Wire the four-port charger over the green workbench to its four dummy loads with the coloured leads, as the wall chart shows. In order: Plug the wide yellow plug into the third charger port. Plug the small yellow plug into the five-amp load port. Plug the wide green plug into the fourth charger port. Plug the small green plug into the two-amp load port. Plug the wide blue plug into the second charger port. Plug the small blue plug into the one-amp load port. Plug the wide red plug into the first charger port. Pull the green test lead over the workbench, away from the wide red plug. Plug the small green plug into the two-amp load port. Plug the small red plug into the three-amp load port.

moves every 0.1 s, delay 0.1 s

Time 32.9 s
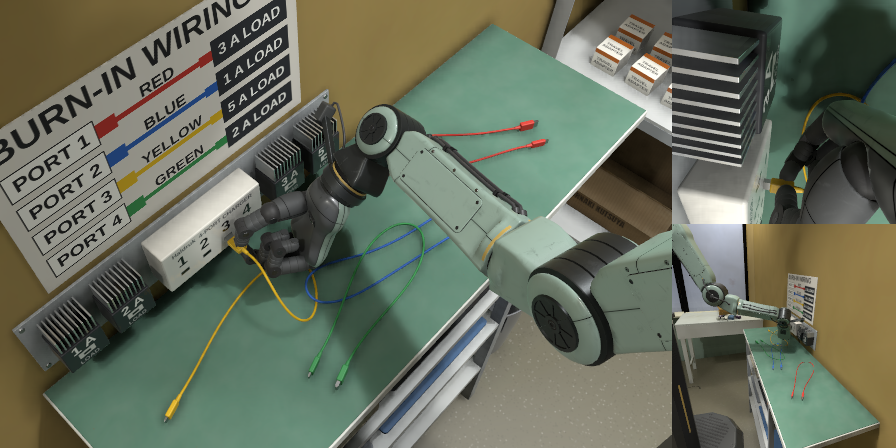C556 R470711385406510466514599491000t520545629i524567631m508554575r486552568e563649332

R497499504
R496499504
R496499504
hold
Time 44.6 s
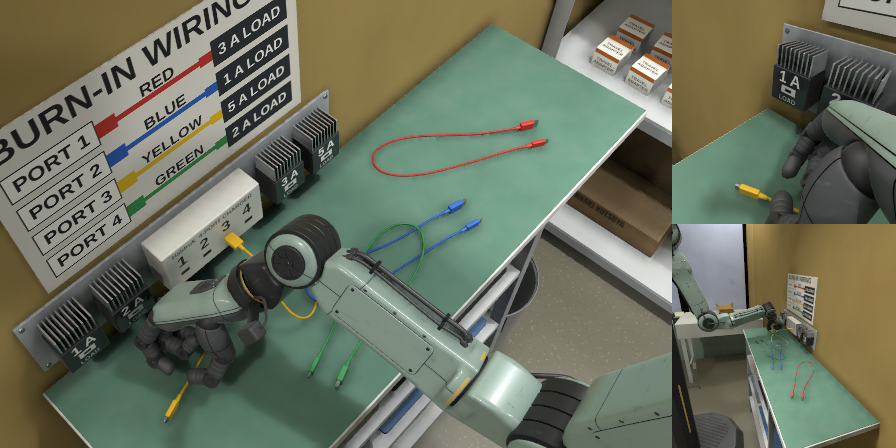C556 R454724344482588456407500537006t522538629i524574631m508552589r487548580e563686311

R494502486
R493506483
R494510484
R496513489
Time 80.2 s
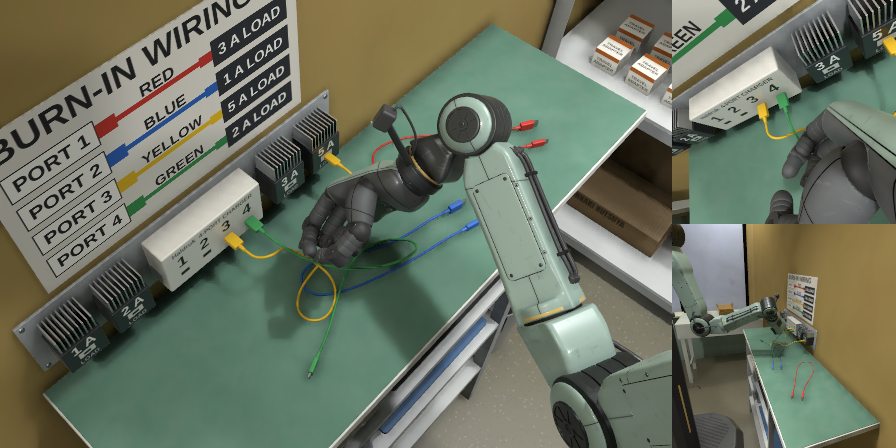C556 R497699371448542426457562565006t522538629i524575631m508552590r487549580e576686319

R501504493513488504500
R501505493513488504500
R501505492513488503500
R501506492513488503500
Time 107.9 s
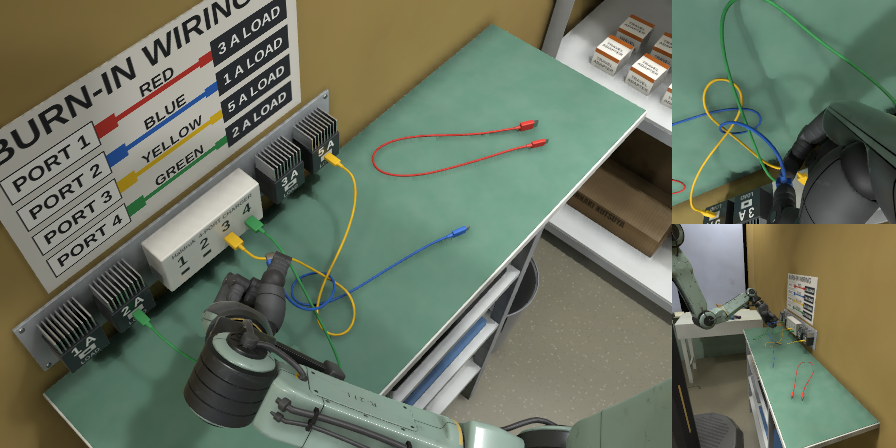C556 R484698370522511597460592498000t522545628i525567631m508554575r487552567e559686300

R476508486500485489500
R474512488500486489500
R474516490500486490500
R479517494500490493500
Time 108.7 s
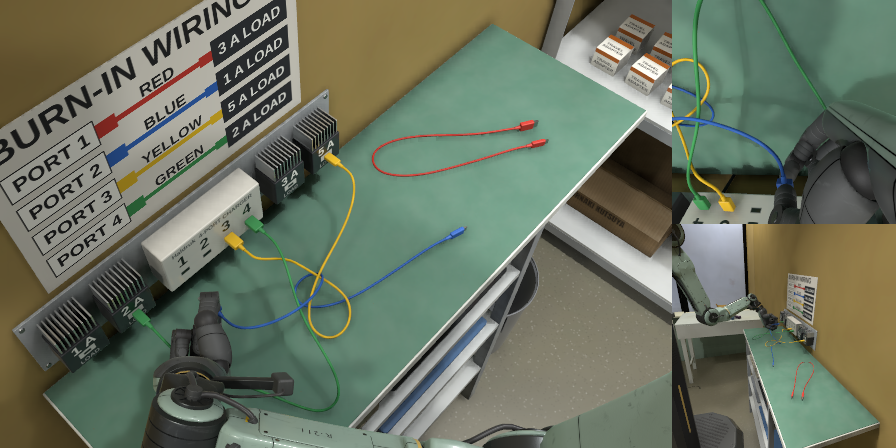C556 R464708362493509599487599490000t521545628i524567631m508554575r487552567e552684298

Rt503515492i503484491m500500499r500500499
Rt502512494i502488493m500501499
Rt502510495i502489494
R501500505
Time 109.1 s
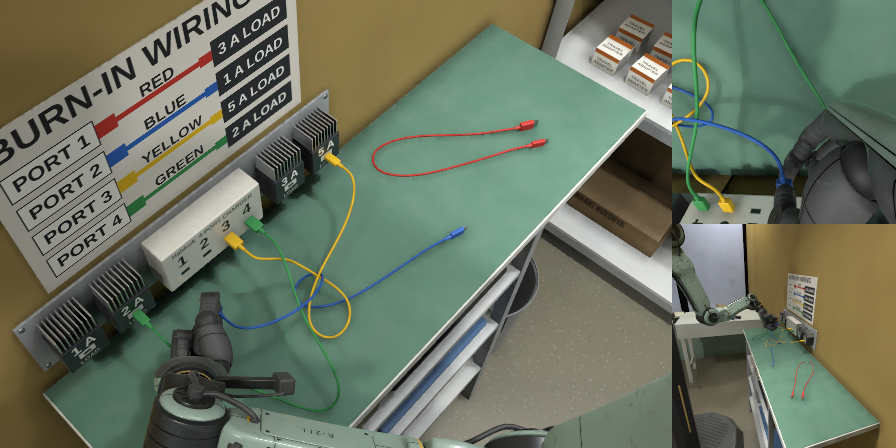C556 R464708362492509599487599490000t522545628i525567631m508554574r487552567e552684298

R503501513499499499500m500499501
R505502519
R505502522499499498500
R504502524500498498500
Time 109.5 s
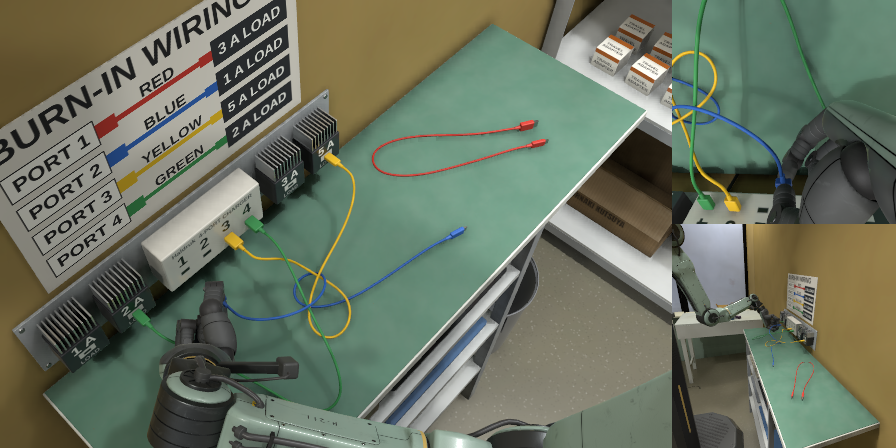C556 R465709366492510599488599489000t522545629i526567631m508554575r487552566e553684300

R502503524500498498500
R500504519499499498500t502511494i501488493r500500501
R497503512t501510495i500489494
R497502506
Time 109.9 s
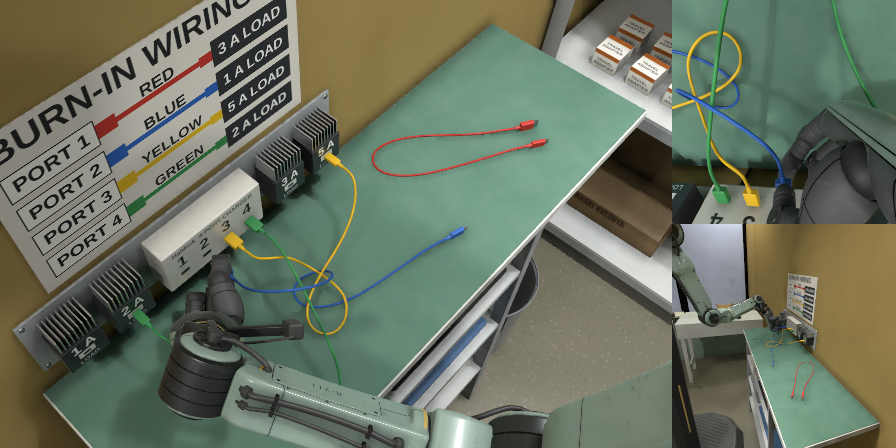C556 R466710377490511599491599488000t522545629i526567631m508554575r487552567e552684303

hold
hold
hold
hold
R498500500
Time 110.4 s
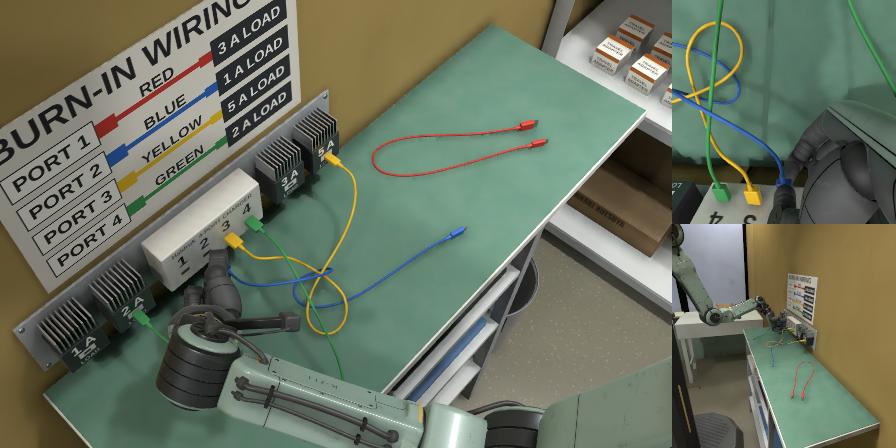C556 R465711379490511599491599488000t522545629i524567631m508554575r487552567e551683304

R496500501
R496500502
R498500502
R498500502
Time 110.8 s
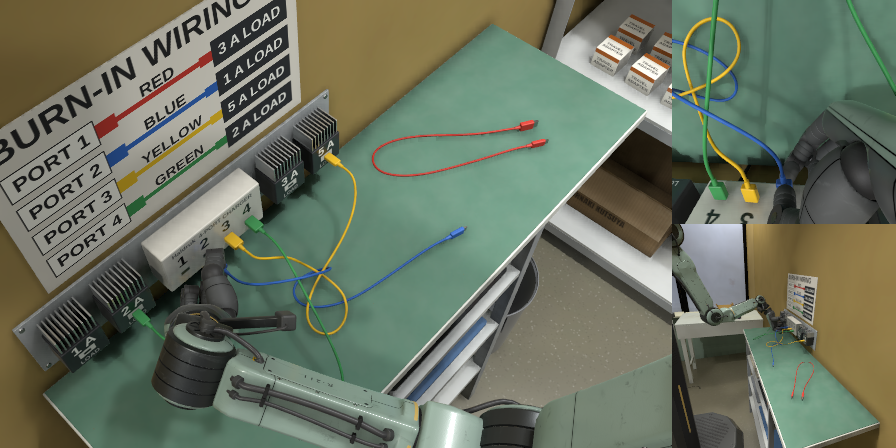C556 R464711379490511599491599488000t522545629i524567631m508554575r487552567e550683304

R499499502
R500499502t502512494i502488493
R500500503t503514493i503486492
R500500504t503516492i504484491
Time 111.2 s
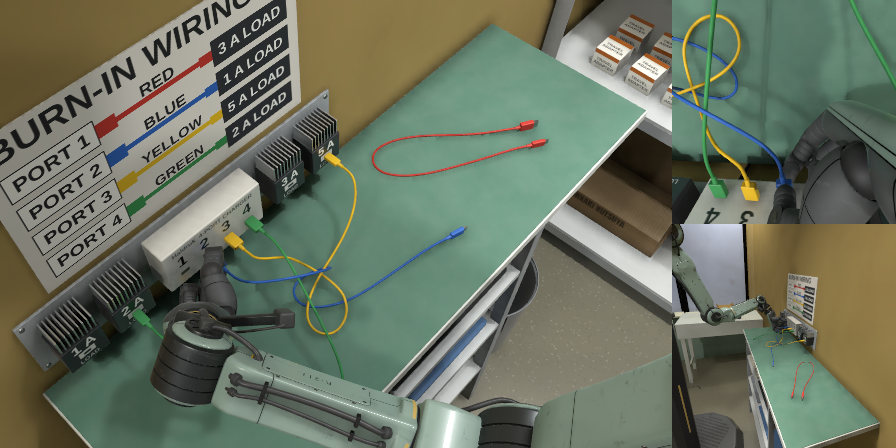C556 R464711380490511599491599488000t522545629i524567631m508554575r487552567e550682304

R500500504t503518490i504483489
R499499504t503520488i504481487
R497500502t504522487i505479486
R496500502
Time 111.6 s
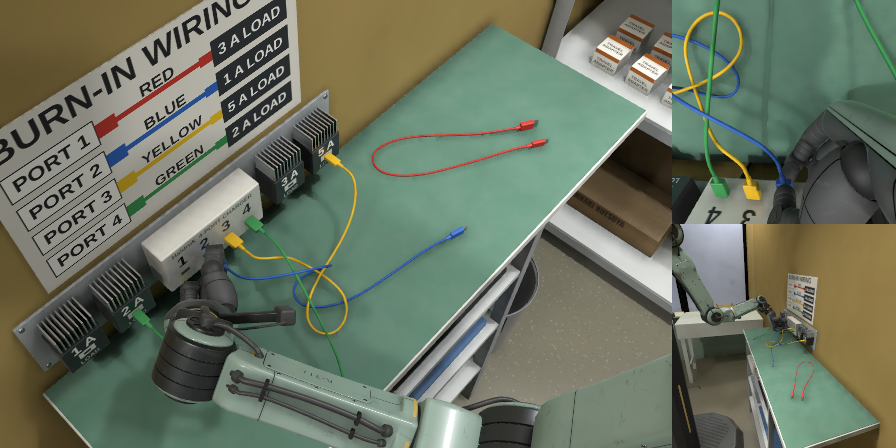C556 R464710381489511599491599488000t522545629i524567631m508554575r487552567e550682304

R496499502
R496499503
R495499504
hold
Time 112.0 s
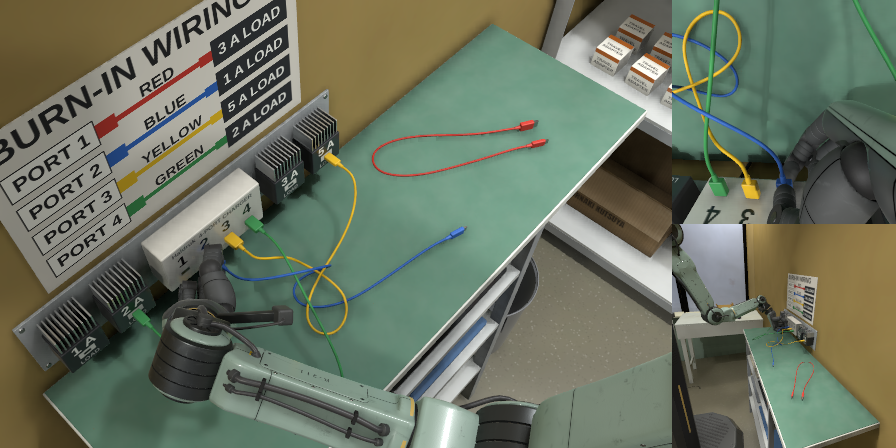C556 R463710381490511599492599488000t522545629i524567631m508554575r487552567e549682305

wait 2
R496499504
R495499505
R495499506
R494498506
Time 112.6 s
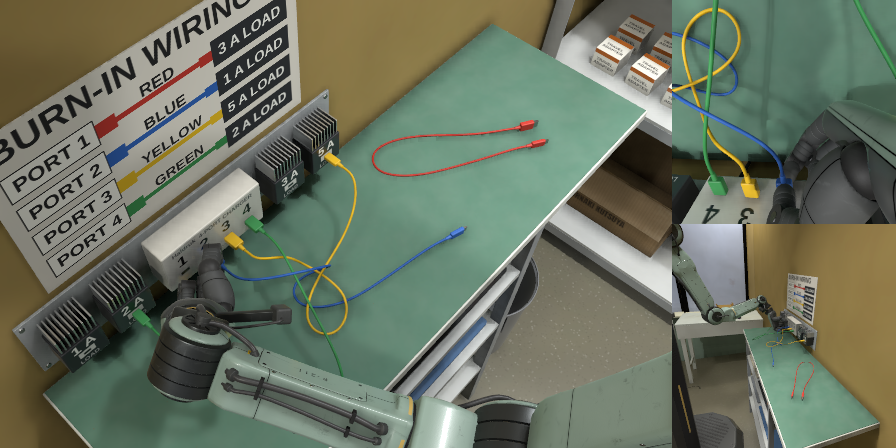C556 R463710381490512599492599488000t522545628i524567631m508554575r487552567e548682305

R494498506
R495498505
R494498506
hold
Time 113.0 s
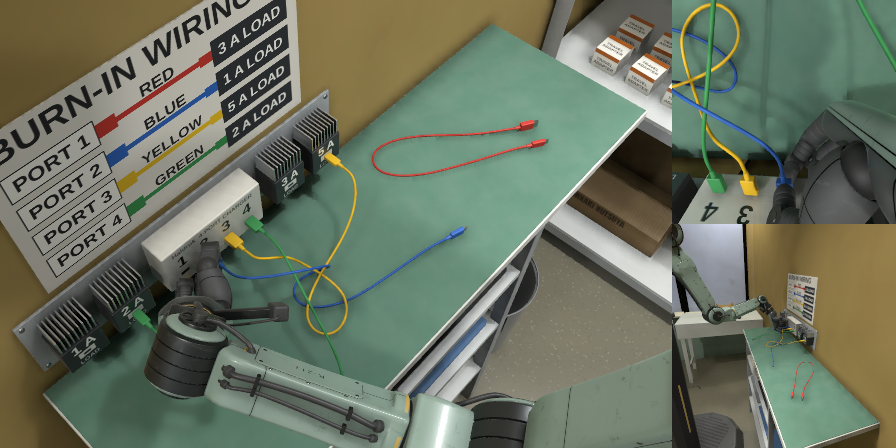C556 R462710382490512599492599487000t522545628i524567631m508554575r487552567e547681305

R493498507
R492498508
hold
hold
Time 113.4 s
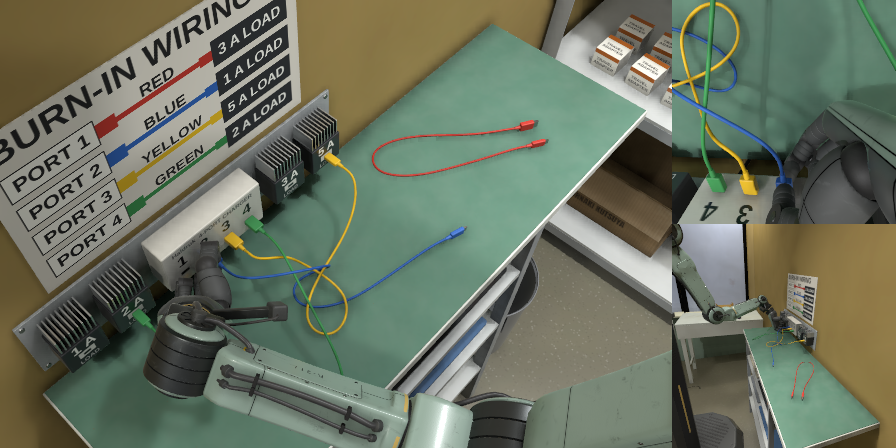C556 R462710382490512599492599487000t523545628i524567631m508554575r487552567e547681305

hold
R493499507
R495500505
R496501503
R498501502
R500501500
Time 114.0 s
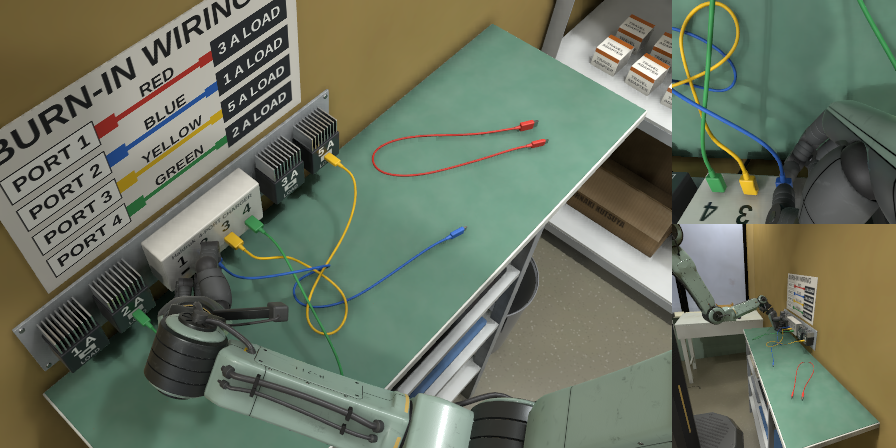C556 R462711382490511599491599488000t523545628i524567631m508554575r487552567e547681305

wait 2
Rt502517491i504484490
Rt500506497i501494497
Rt500499500i500501500
hold
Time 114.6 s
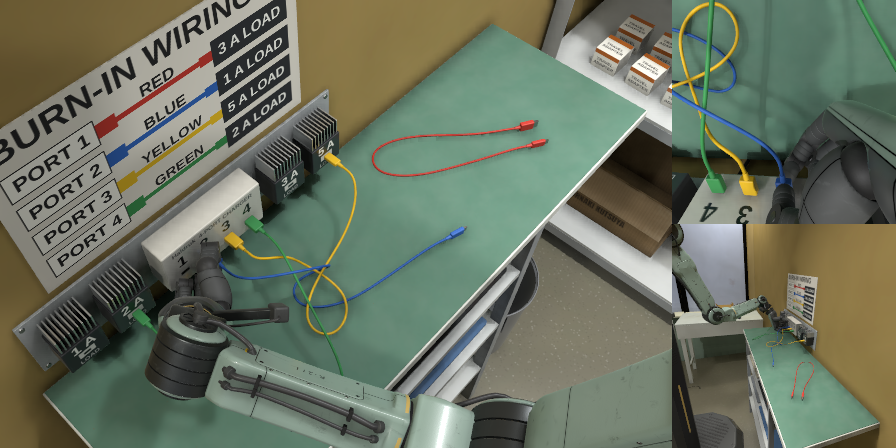C556 R462711382490511599491599488000t523544628i524567632m508554575r487552567e548682305

Rt500499500
Rt500499500i500501500
Rt500497500i500503500
Rt500493500i499509499m500499504r500498503
Rt500493500i499507499m500498508r500497507
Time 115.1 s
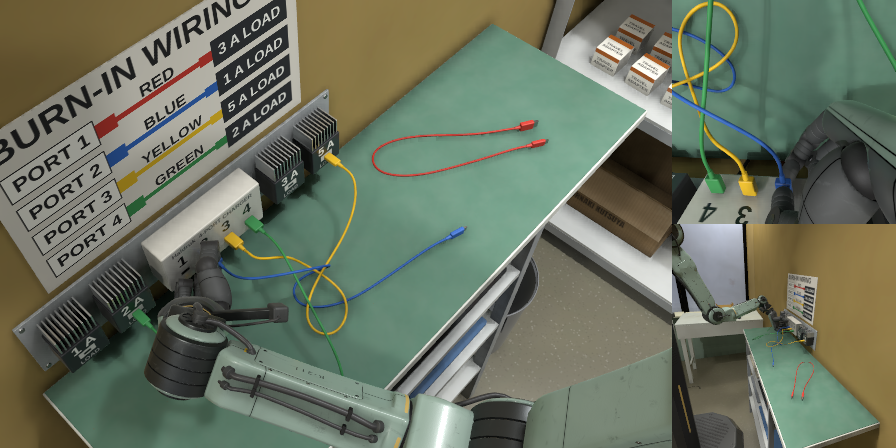C556 R462711382490511599491599488002t523541629i524570632m508554575r487552567e548682305

Rt499497500i499504499m500498509r500497508
R501500499m500500507r500499507
R501500495t500502500i500499500m500501506r500500503
R502500490t500501500r500500504
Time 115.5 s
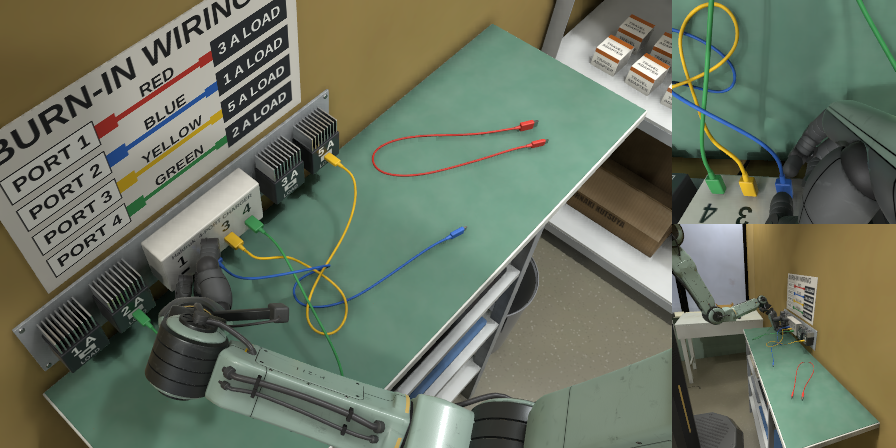C556 R462711381490511599491599488008t522537629i523576631m508552586r487549577e548682305

R504499482m500500503
R505499475
R503500474
R500500478
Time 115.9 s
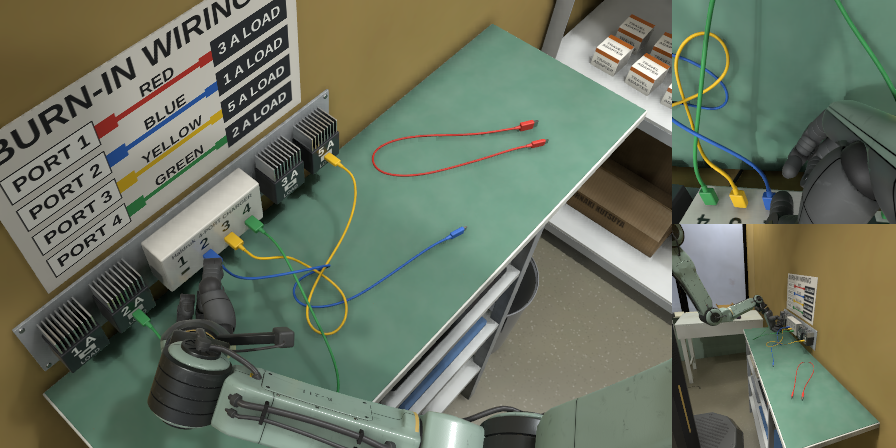C556 R464711373489512599491599487007t522537629i524575631m508552589r487549580e551683302

R499500487
hold
hold
hold
hold
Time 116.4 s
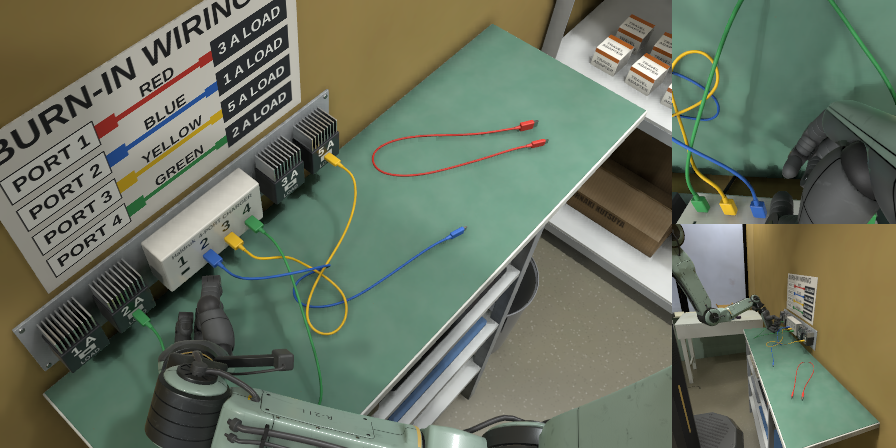C556 R464711368490511599491599488007t522537629i524575631m508552589r487549580e551684300

R504490499500501501500t500499500
R509480498500503503500t500501499i500497499m500500499r500500499
R517476500500507506500t500501500i500499500m500501500r500499500
R523476503500511509500r500500501
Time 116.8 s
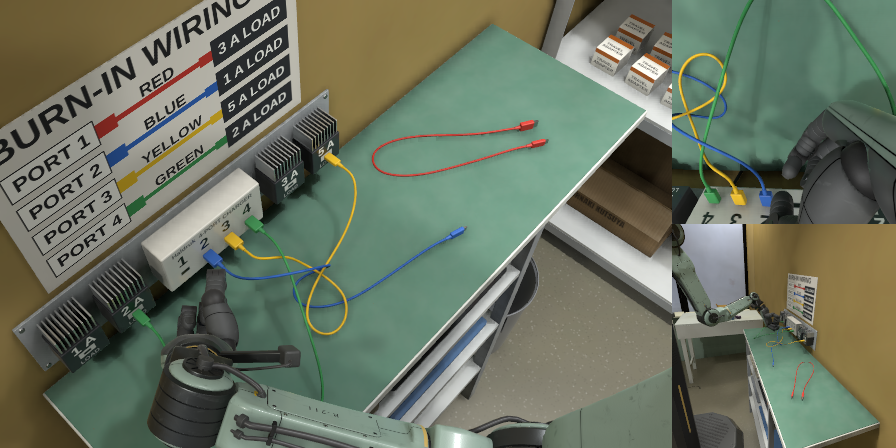C556 R467705367492511599487598488006t522538628i524574630m508552589r487549579e553684300

R524481506500513510500i500501500m500500501r500500501
R524487509500513510500
R523491510501513511500
R522492509501514511500
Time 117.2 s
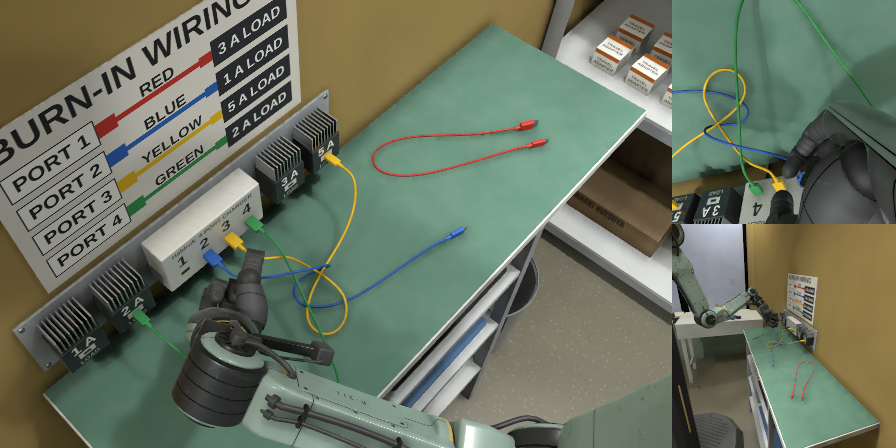C556 R478698371509512599470595491006t522538629i524575631m508552590r487548580e557685300

R523494510501514511500
R522497510501513511500
R522498510501513511500
R522498511501513511500
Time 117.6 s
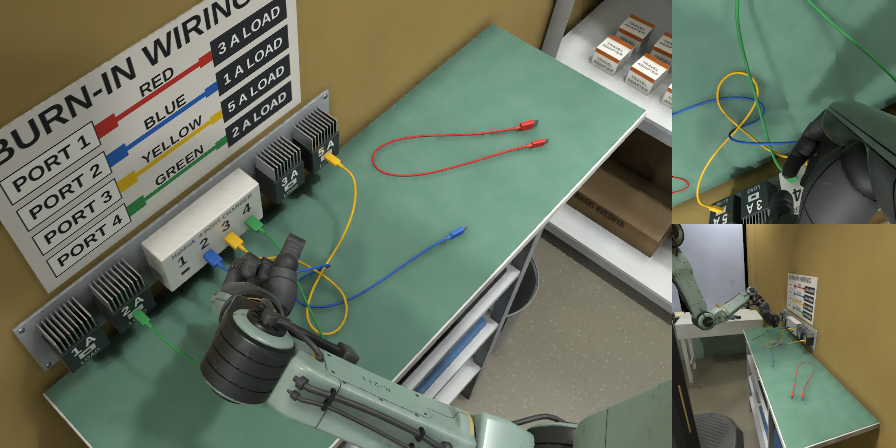C556 R489695375527515595453588500006t522538629i524575630m508552590r487548580e561687301

R522499511502513511500
R521499511502513512500
R522501511501513512500
R522502511502513511500
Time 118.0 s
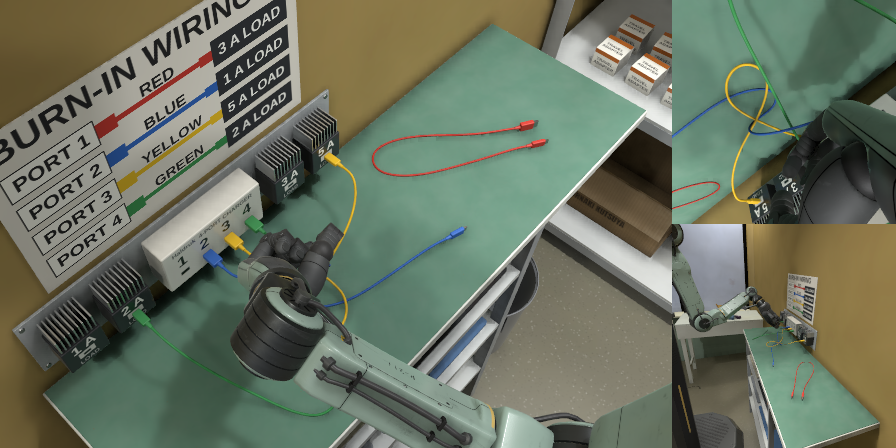C556 R498695379541519589440579510006t522538629i524575630m508552590r487548580e566688301

R521502511502513511500
R521502511502512511500
R522503512502512511500
R522503512502512512500
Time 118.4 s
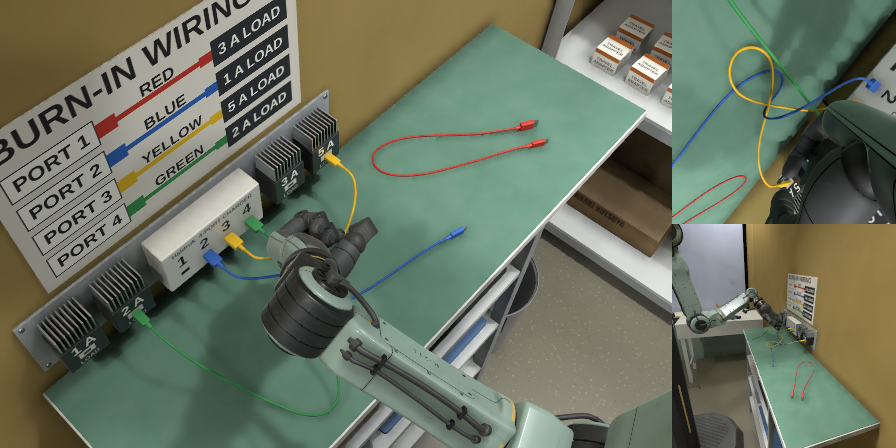C556 R510697385555526579430566527006t522538629i524575630m508552590r487548580e570688301

R521504511503512512500
R522505511503512511500
R522505512503512512500
R522505512503512512500
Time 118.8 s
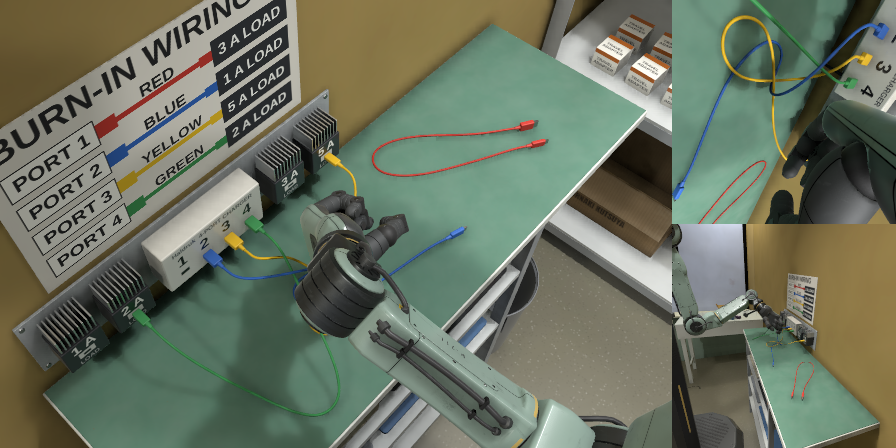C556 R520699390563535569425551543006t522538629i524575630m508552590r487548580e575689300

R521506512503512511500
R521507512504512511500
R522508511504512512500
R522508511504511512500
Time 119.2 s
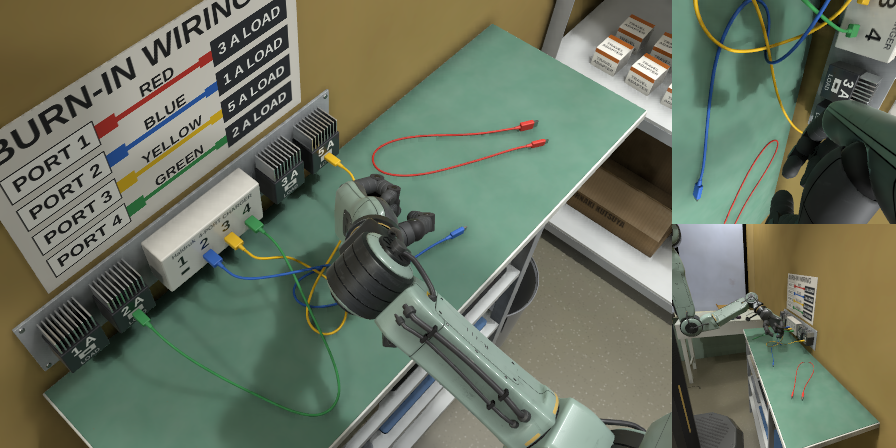C556 R530702395568544558427535559006t522538629i524575630m508552590r487548580e579689299

R522509512504511512500
R522511512504512511500
R521512512504512511500
R521513512505511512500
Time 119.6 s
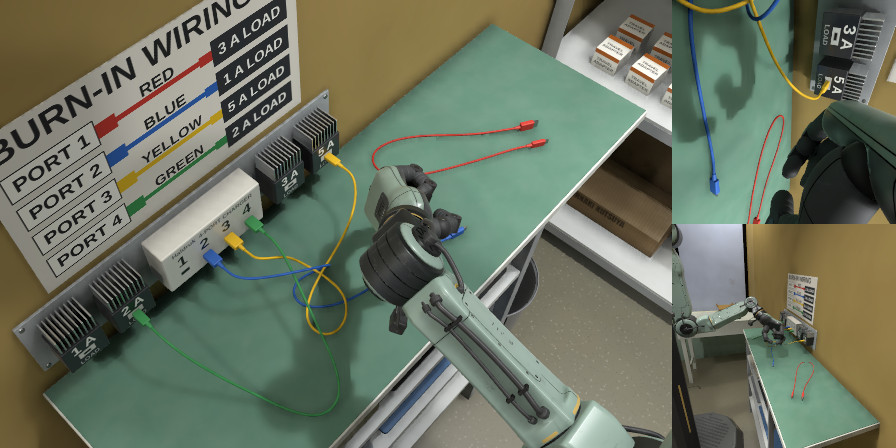C556 R540707400569554548435518574006t522538629i524575630m508552590r487548580e583690297

R521516511505510511500
R520519510505510510500
R515520508504508508500
R508518505502504504500
